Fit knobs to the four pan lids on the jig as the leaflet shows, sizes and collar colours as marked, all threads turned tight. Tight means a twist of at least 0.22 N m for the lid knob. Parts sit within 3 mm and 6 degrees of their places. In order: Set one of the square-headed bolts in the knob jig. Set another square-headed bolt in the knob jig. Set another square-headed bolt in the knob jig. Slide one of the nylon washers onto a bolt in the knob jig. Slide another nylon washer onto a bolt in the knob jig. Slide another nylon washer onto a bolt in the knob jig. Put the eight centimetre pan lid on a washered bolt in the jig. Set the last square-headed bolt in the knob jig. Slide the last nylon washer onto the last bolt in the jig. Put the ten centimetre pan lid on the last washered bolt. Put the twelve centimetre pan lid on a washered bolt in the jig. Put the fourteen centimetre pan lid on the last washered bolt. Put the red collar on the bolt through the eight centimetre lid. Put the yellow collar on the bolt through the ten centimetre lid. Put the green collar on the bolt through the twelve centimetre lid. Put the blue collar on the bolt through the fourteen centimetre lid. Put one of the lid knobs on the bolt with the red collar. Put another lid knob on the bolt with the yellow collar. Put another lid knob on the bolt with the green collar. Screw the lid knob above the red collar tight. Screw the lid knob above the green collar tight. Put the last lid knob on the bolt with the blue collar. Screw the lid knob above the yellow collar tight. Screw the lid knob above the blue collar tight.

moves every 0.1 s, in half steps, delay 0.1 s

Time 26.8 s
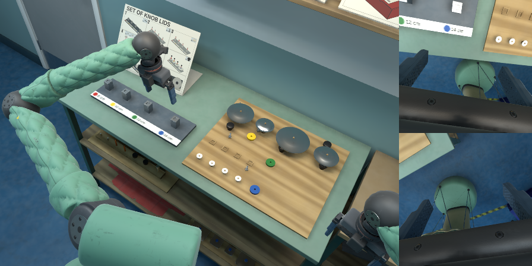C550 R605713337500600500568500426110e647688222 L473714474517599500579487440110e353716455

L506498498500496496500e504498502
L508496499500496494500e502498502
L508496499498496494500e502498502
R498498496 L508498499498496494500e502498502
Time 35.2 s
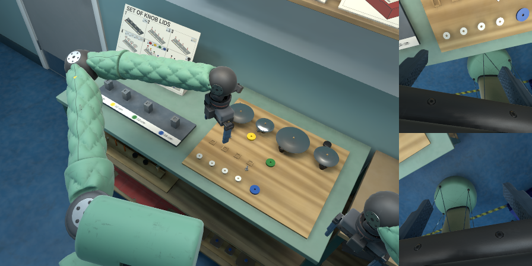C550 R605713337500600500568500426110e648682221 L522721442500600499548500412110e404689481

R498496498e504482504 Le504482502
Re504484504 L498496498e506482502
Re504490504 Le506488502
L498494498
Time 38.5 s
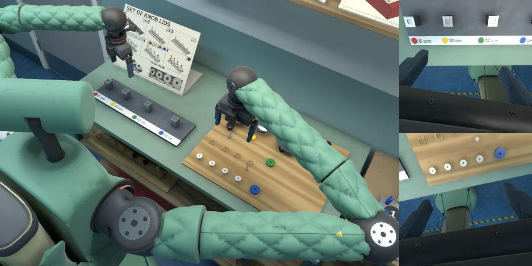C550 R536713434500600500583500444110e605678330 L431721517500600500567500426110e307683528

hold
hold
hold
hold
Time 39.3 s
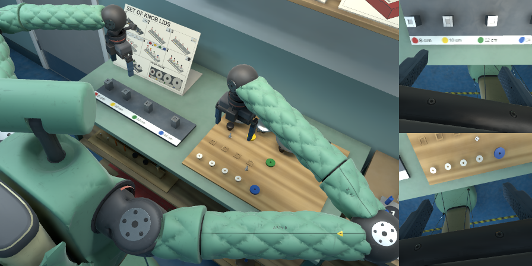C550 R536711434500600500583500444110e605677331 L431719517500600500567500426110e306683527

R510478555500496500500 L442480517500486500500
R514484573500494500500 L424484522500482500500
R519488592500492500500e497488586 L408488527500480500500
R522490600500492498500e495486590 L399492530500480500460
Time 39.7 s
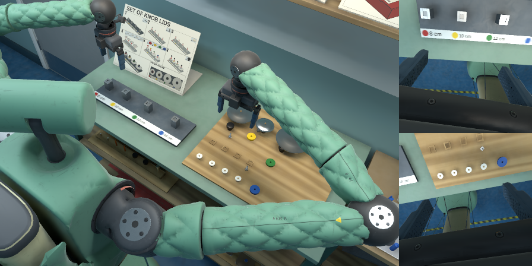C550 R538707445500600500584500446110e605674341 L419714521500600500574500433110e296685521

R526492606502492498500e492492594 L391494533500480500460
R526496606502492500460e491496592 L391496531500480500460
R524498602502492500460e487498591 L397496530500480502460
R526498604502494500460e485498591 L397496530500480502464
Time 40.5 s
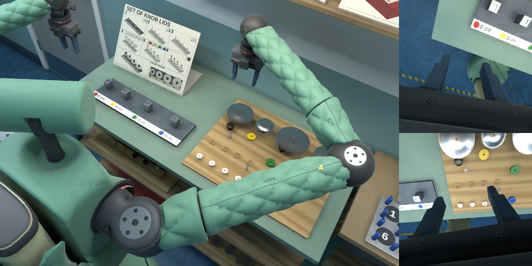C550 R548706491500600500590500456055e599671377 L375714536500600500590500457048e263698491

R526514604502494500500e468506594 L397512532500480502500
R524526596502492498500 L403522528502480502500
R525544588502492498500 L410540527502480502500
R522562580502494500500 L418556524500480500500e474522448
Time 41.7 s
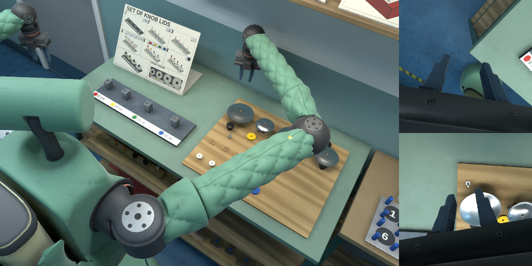C550 R558747535500600500596500471030e588690411 L338738547500600500600500490048e247709463

R500564500500494500500e490538519
R500552498500496500500e493534515 Le501488508
R500536498
R502526498
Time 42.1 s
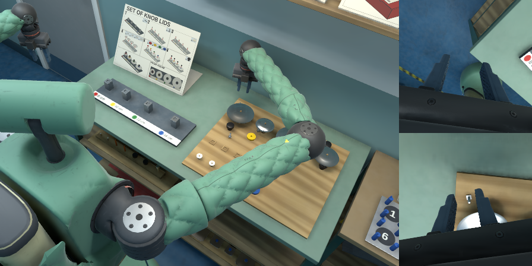C550 R558763536500600499597500475030e587698412 L338738547500600500600500490048e247710463

R500524496
R500514498
R500508498
R500506496
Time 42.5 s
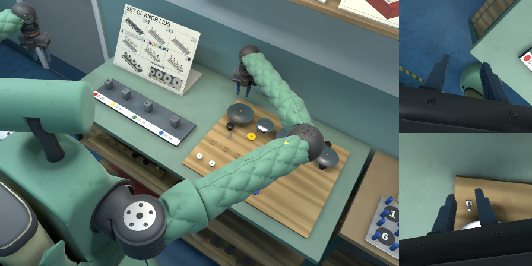C550 R558768536500600500597500475030e587700412 L338738547500600500600500490048e247709463

hold
hold
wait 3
R500498500
R498498500 L500494498
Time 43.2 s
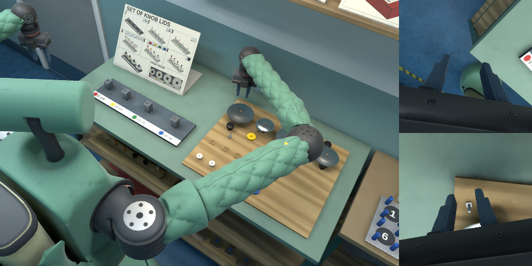C550 R558770535500600500597500475030e587701412 L338738547500600500600500490048e247709463

hold
hold
hold
R497498482
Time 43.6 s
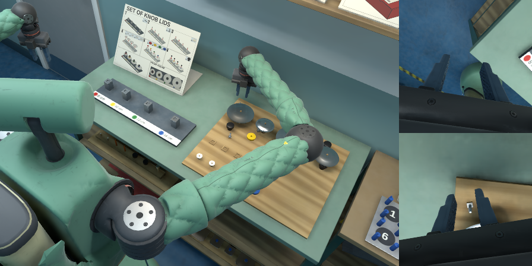C550 R558770536500600500597500475030e587701413 L338738548500600500600500490048e247709463

R493498465
R490500455
R491502459e509500485
R494506473
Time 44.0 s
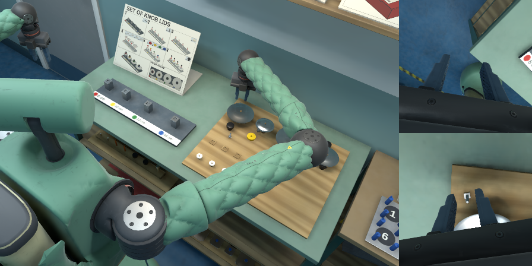C550 R556770529500600500597500475030e590701408 L338738547500600500600500490048e247709463

R497508490
R500516498
R500518500
R500514498
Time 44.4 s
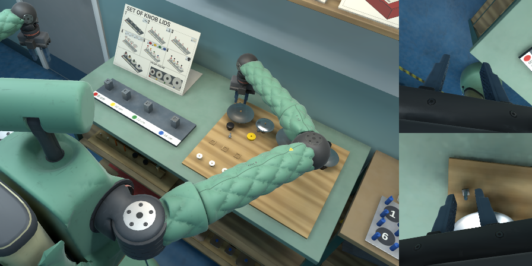C550 R556773527500600500597500475030e591702406 L338738548500600500600500490048e247708463

R500506496
hold
hold
R500498498500500500470
hold
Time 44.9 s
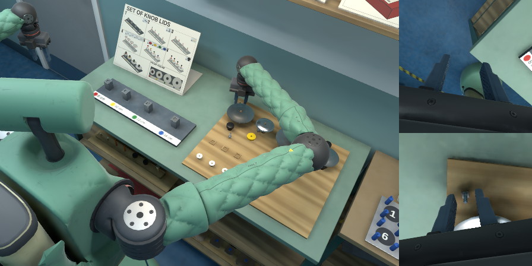C550 R556775527500600500597500475030e591703406 L338738547500600500600500490048e247708463

hold
hold
hold
hold
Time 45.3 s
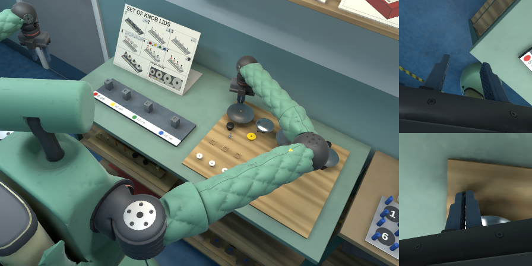C550 R556775527500600500597500475004e591703406 L338738548500600500600500490048e247708463

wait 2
R500484498
R500472498
R500458496
R498450496
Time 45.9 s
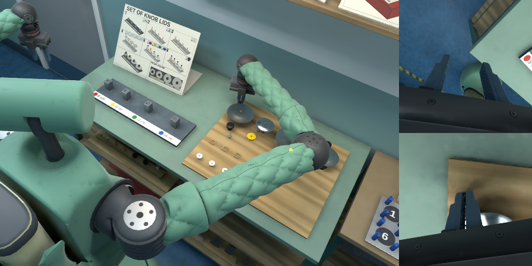C550 R556773527500600500597500475004e591702406 L338738548500600500600500490048e247708463

R494432494500504500500e495470508
R489418491e496460506
R477406484500504500500e496456504
R464402475500506500500
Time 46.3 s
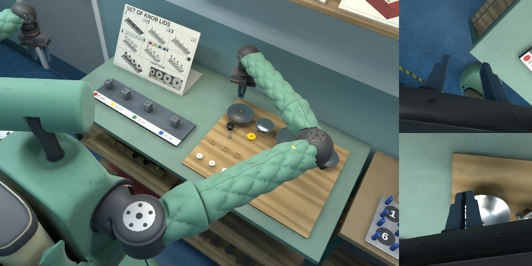C550 R555759527500600500596500473004e591695405 L338738548500600500600500490048e247708463

R445408465
R429428456500504502500
R416456447500504502500e498480500
R408476442500506500500e498482500
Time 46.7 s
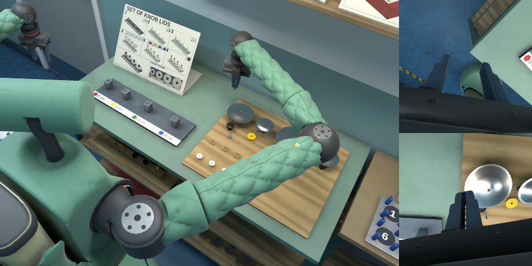C550 R544741520500600500595500470004e592687402 L338738547500600500600500490048e247709463

R406490442498506500500e495492508
R400496446498504502500e491496517
R397498456500504502500
R394498465500504502500
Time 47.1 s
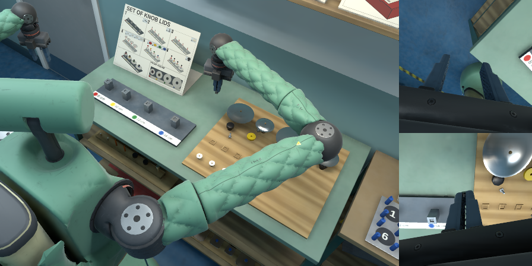C550 R523738509500600500594500466004e592683402 L338738547500600500600500490048e247708463

R389498479500504502500
R388500493500506500500
R391500509e449492580
R394498522500504500500e441490586
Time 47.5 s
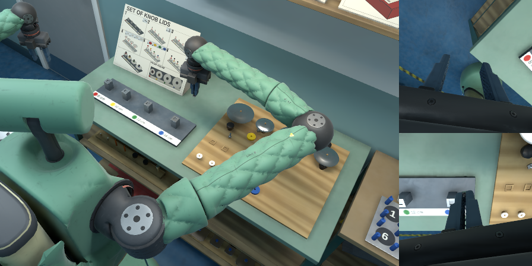C550 R500738504500600500593500463004e586682412 L338738548500600500600500490048e247708463

R397496534500504502500e435498589
R398498542500504502500e429504591 L502496496
R402496546500506500500e425498586
R400498548502506500500e419500586
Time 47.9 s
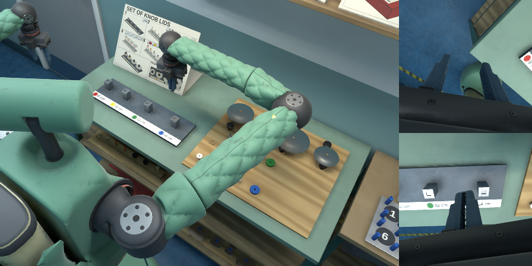C550 R478738511500600499592500460004e574680429 L338738548500600500600500490048e247708463

R402496548502504500500e419504580
R400496548502504500500e411502579
R400496548502504500500e408502575
R402498546502504502500e408506569
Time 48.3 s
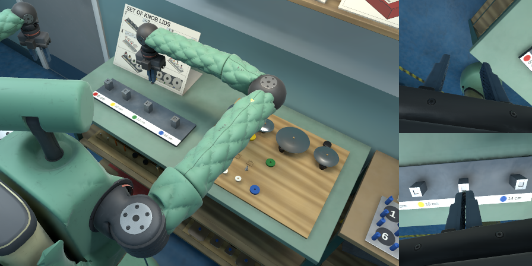C550 R456738522500600500590499456004e556679445 L338738548500600500600500490048e247708463

R402496546502504502500
R402496548502506500500
R400498548500506500500
R400498548500504500500e391510555
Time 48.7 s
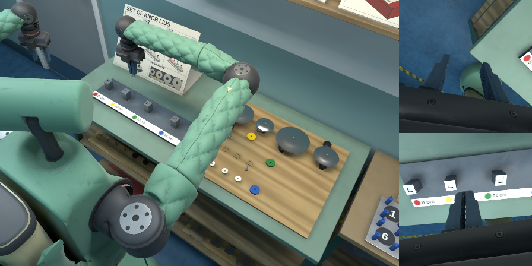C550 R435738533500600500588500453004e537679458 L338738548500600500600500490048e247708463

R404504546502504500500e392510550
R406512547502504500500e392514544
R417526539502504500500e396526540
R433536531502504500500e413532531
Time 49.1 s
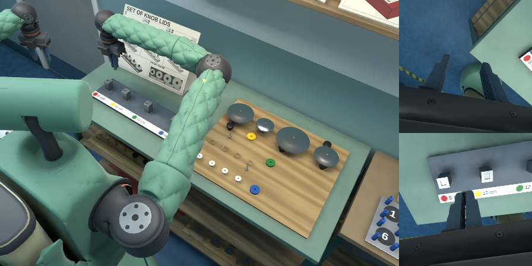C550 R414740544500600499587499450004e516680468 L338738548500600500600500490048e247708463

R460544519502504500500e444536520
R481544509e465534513
R496538502502502502500e481532509
R500532498
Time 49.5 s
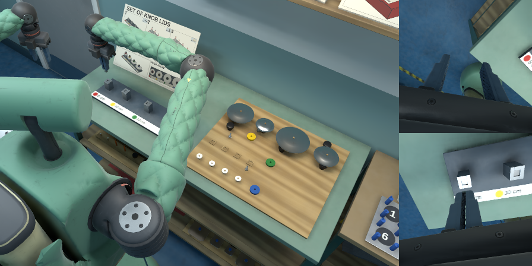C550 R404749549500600500585499448004e505686472 L338738548500600500600500490048e247708464

R500526498
R500520498
R500514496
R500512496
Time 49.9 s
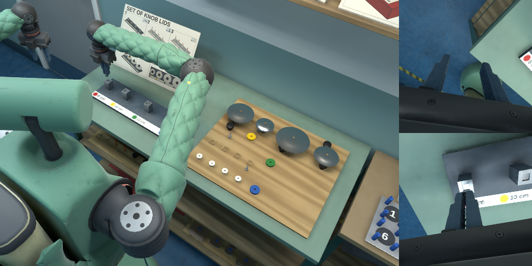C550 R403756549500600500585500448004e505689473 L338738548500600500600500490048e247708463

R500508496
R500506498
R500504498
R500502496
